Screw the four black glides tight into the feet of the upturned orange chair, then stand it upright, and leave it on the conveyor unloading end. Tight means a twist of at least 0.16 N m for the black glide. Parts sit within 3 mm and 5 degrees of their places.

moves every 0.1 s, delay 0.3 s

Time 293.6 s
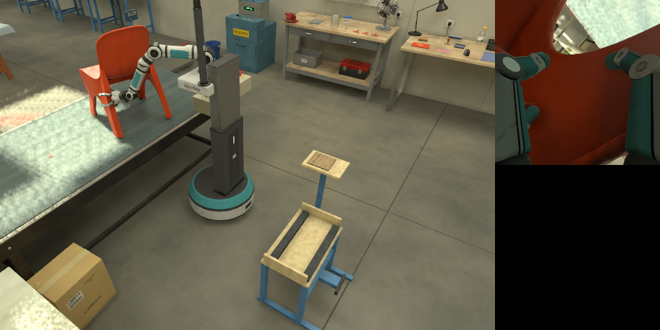C538 R222810856407525527468482407116t500435647i562480646m539554646r461554647l437480646e340711842

R520498494
R530497490
R537497487
R542496484
R545494483
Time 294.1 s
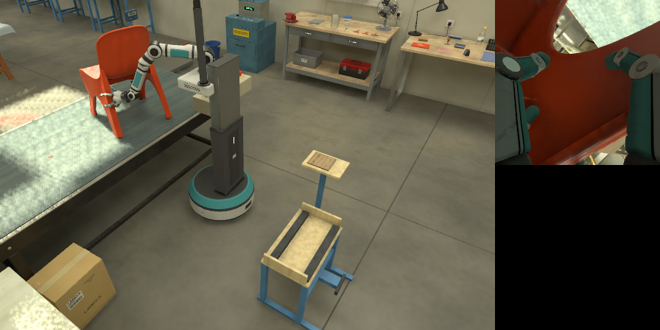C538 R229810853407525527468482407116t500435647i562480646m539553646r461554647l437480646e340706841

R547493483
R548493483
R548493483
R547493483
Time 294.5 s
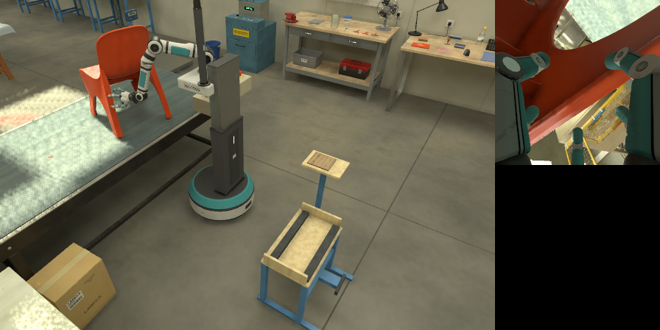C538 R248808846407525527468482407116t500435647i562480646m539553646r461554647l437480646e343697835

R546493483
R545494484
R540495486
R533495488
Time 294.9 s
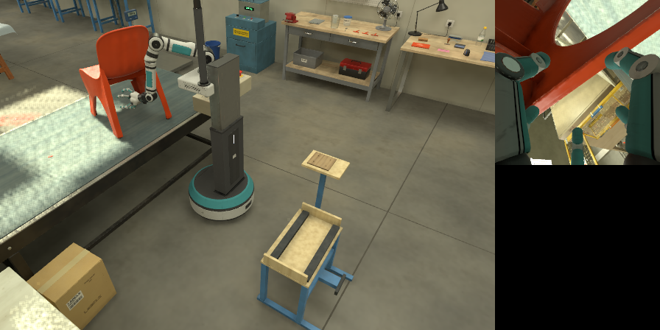C538 R268805839407525527468482407116t500435647i562480646m539553646r461554647l437480646e348690827

R519497494
R507498498
R501499500
hold
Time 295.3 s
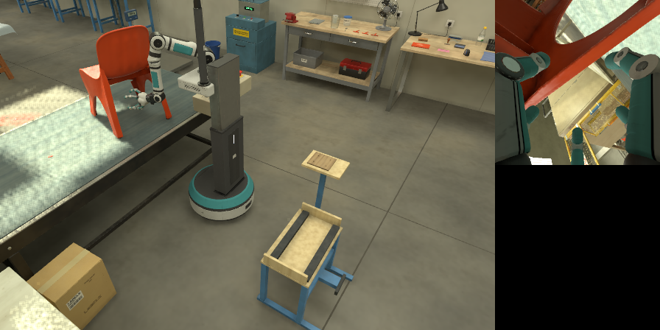C538 R281804834407525527468482407116t500435647i562480646m539553646r461554647l437480646e351687821

hold
hold
hold
hold
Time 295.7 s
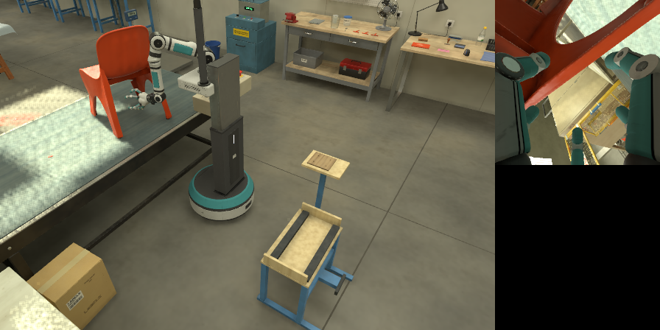C538 R281804834407525527468482407116t500435647i562480646m539553646r461554647l437480646e351687821

hold
hold
hold
hold
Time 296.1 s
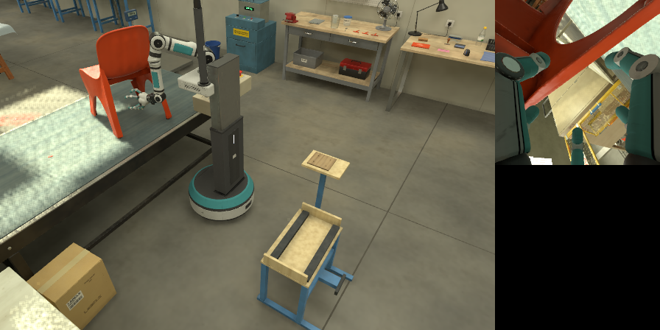C538 R281804834407525527468482407116t500435647i562480646m539553646r461554647l437480646e351687821

hold
hold
hold
hold
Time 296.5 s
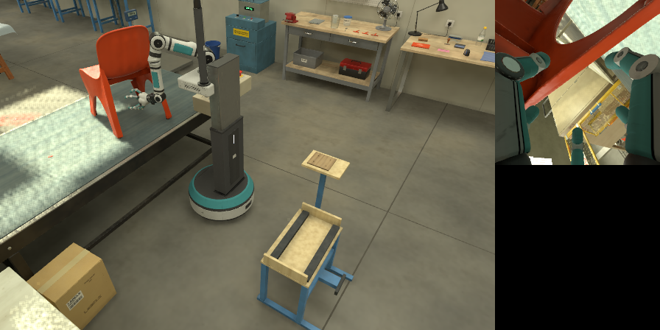C538 R281804834407525527468482407116t500435647i562480646m539553646r461554647l437480646e351687821

done
